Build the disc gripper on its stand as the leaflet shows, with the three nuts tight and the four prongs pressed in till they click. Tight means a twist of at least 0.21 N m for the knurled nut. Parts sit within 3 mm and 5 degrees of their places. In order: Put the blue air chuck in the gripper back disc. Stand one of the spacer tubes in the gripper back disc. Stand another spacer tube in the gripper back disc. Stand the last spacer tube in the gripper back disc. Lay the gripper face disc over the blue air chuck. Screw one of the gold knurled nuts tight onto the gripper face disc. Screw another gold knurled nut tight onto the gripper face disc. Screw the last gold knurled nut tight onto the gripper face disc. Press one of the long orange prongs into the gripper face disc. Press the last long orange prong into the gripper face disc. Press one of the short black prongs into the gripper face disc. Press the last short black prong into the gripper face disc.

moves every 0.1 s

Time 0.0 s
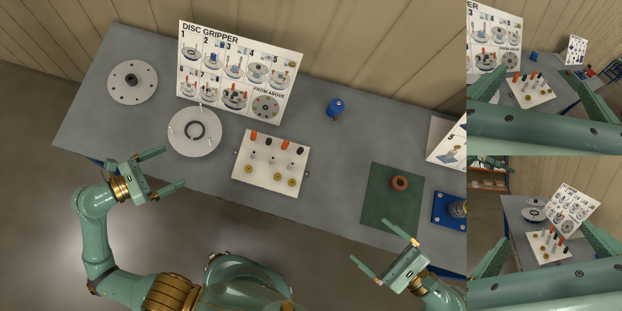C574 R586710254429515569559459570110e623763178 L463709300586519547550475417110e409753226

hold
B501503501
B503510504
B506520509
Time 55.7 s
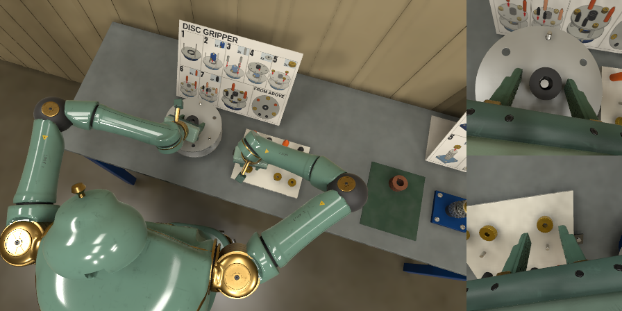C574 R517777318500600499402500522044e569691278 L469760351522581555593500462066e387695330

R500504499 L496492500500501500500
R499511499 L492483501500503500500
R498517499501499500500 L485473502500505500500
R499521499 L477466504501506499500
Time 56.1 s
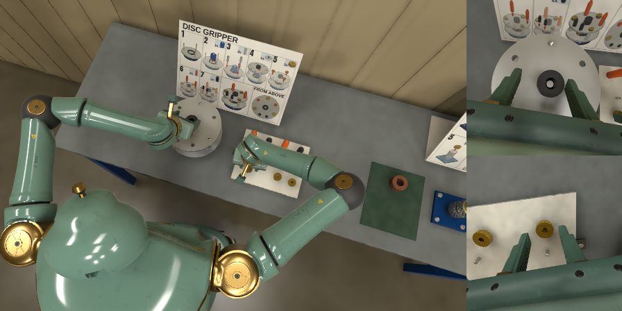C574 R517783318500600500402500522044e568693280 L464751352526580554590500457066e382691330

R499518499 L469465505501506499500
R498512499 L463471505501508500500
R499506499 L459479506501508500500
R501501499500500500476 L456487507501508499500
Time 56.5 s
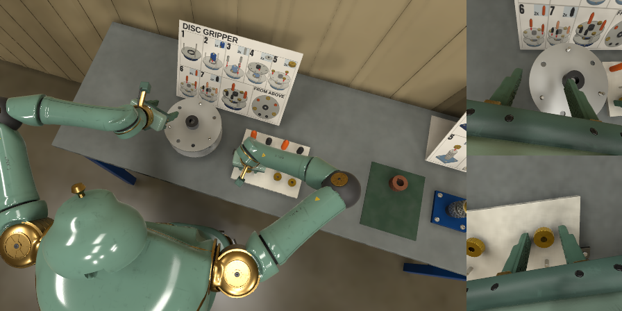C574 R516788317500600500402500521044e567696281 L447740355533579552585500447066e361685325

R501499500 L454493507500507499500
L453496507500507499500
L453496507501507499500e452504470
L453495507501507500500
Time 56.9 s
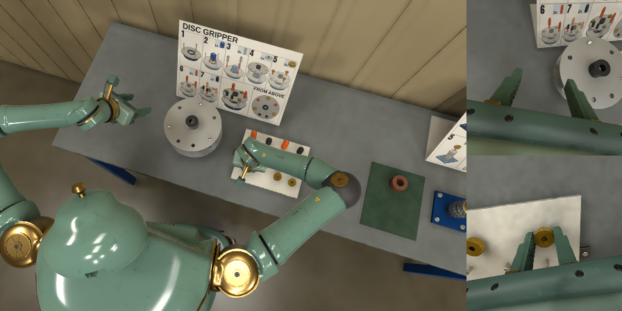C574 R517788318500600500402500521029e567697281 L426738359539578549578500438066e338688314

L454492507501507500500
L454490507501507499500
L455489507500506499500
L458489506500506500500
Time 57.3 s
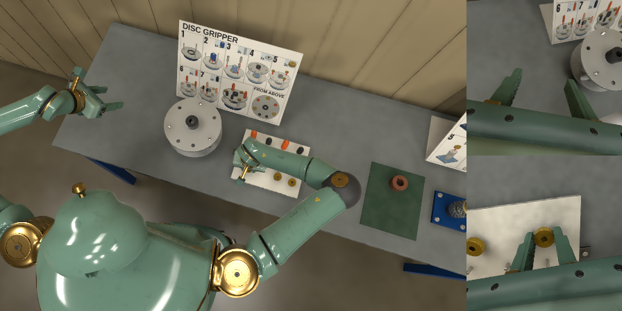C574 R517788318500600500402500521029e568697281 L406733362545577545571500430066e322691299

L468491505501505500500
L479494504501503500500
L489497502
hold
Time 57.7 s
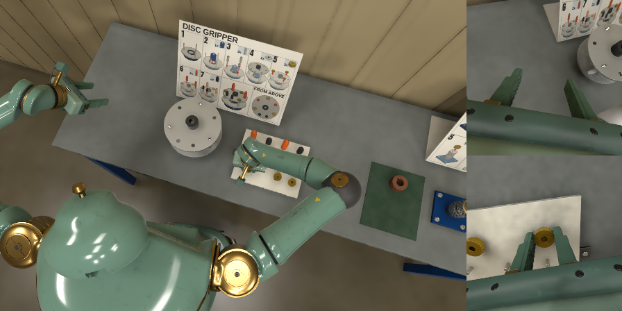C574 R517788318500600500402500521029e568697281 L398731363547576544568500427066e317692292

L500499499500500500500
hold
R499498500
R498492500 L500500500
R495483502500499500500
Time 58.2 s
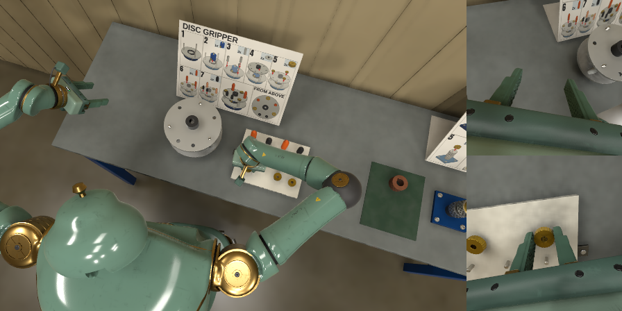C574 R516785318500600500402500521029e568696281 L398731363547576544568500427066e317692292

R487474507500497500500
R478467511500495500500
R473464513500493500500
R471463514500493500500
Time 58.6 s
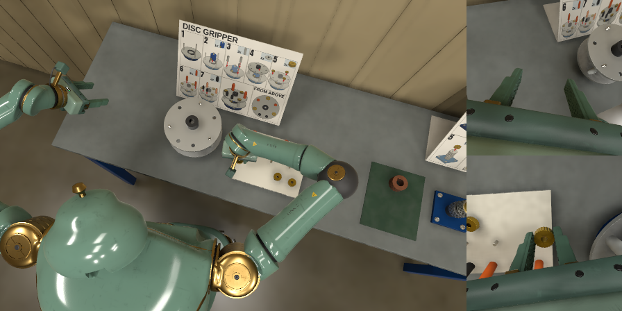C574 R506771323500600500401500513029e563689285 L398731363547576544568500427066e317692292

R470465515500493500500
R469467516500493500500
R466472517500493500500
R463476519500493500500
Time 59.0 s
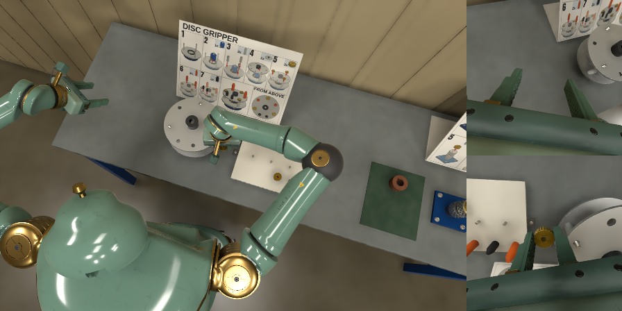C574 R492757330500600500400500502029e553681294 L398731363547576544568500427066e317692292

R460482520500493500500
R459487520500493500500
R458492521500493500500
R457496521501493501500
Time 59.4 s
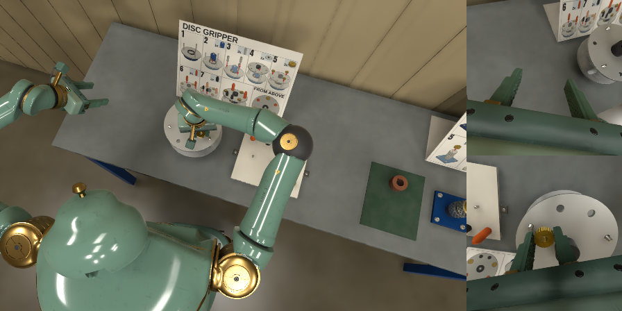C574 R473752340501600499400500491029e536678304 L398731363547576544568500427066e317692292

R456499521501493501500
R458500522501493500500
R458500521501493500500
R460500520501494500500
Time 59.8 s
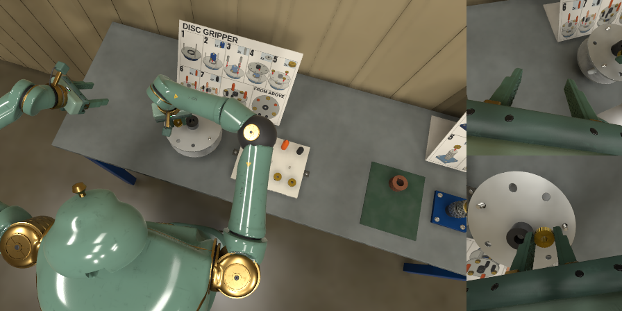C574 R454752349501600499402500481029e516681311 L398731363547576544568500427066e317692292

R469500516501495500500
R480500510501497501500
R491500505501498501500
hold
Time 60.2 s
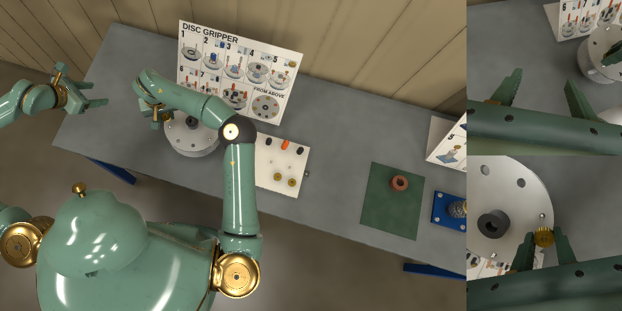C574 R446752353500600500403500476029e504683312 L398731363547576544568500427066e317692292

hold
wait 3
R501499500
R502500500
hold
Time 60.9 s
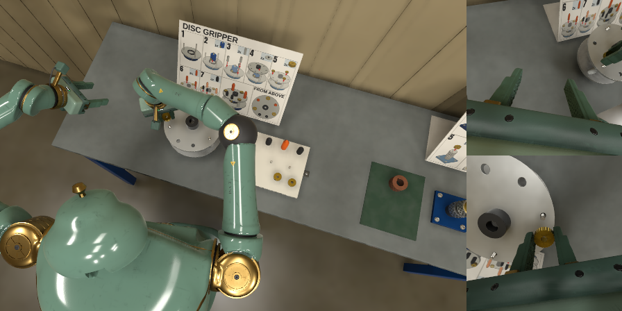C574 R447752353500600500403500476029e505683312 L398731363547576544568500427066e317692292

hold
hold
R500501494
R501504489
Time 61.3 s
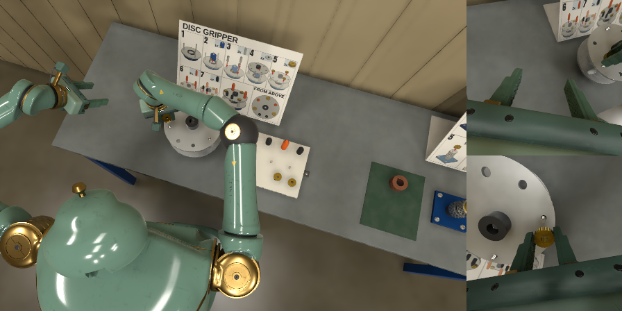C574 R447753351500600500403500476029e505683312 L398731363547576544568500427066e317692292

R502507489
R502508491
R501507494
R500506498
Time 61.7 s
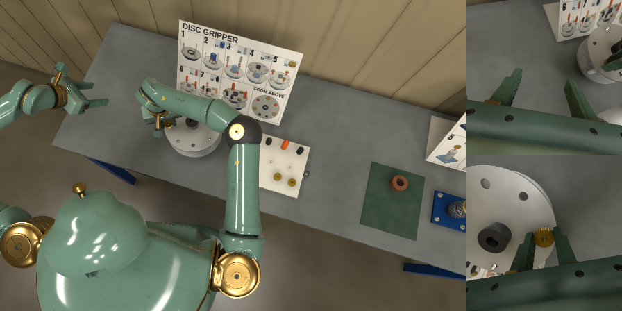C574 R447756348500600500403500476029e508684312 L398731363547576544568500427066e317692292

R500506500
R500506500
R500507499
R500507499
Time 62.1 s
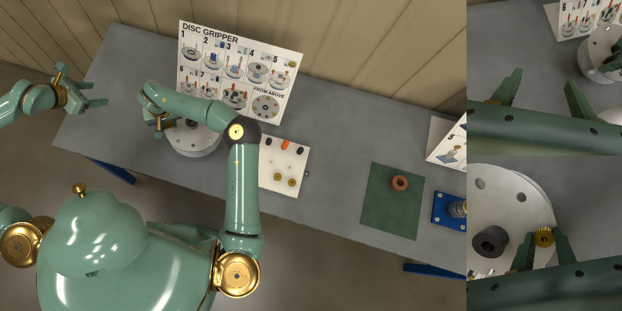C574 R447760349500600500403500476029e507686313 L398731363547576544568500427066e317692292

hold
R500502499
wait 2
R500502499501523500500
R500502499501545500500
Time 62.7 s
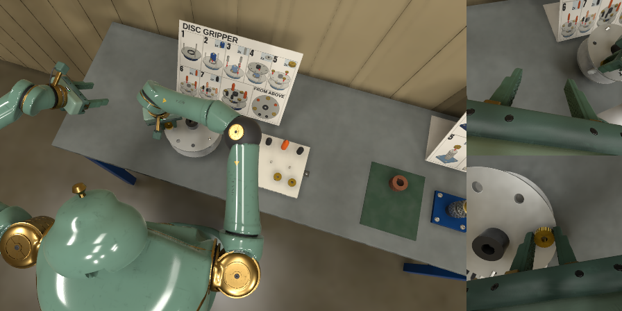C574 R447760349500600500401500490029e508686313 L398731363547576544568500427066e317692292

R500502499500553500500
R500502499500553500500
R500502499501553500500
R500502499501554500500
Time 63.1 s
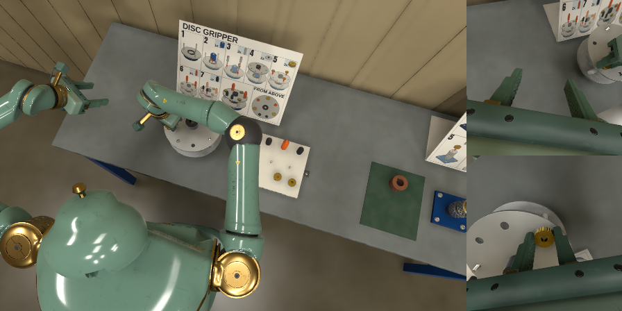C574 R447760349500600500424500565029e508688313 L398731363547576544568500427066e317692292

R500502499501554500500
R500502499501553500500
R500502499501553500500
R500502499501554500500
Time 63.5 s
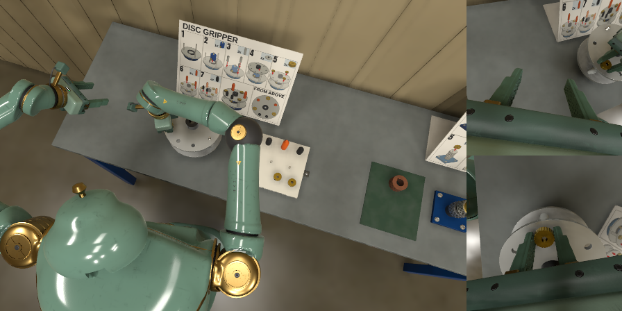C574 R447760349500600500494500600029e508689313 L398731363547576544568500427066e317692292

R500502499501554500500
R500502499501554500500
R500501499501554500500
R500501499501553500500
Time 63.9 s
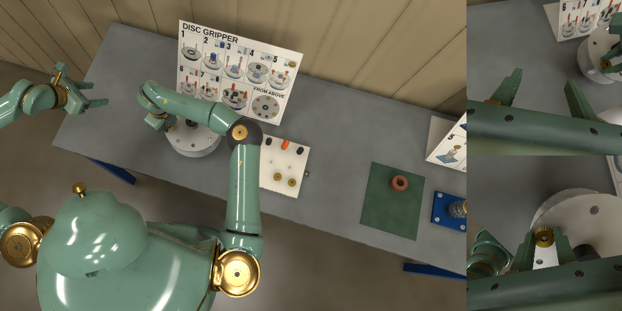C574 R447760349500600500569500573029e509691313 L398731363547576544568500427066e317692292

R500501499501554500500
R500501499501554500500
R499501499501554499500
R499501499501553499500
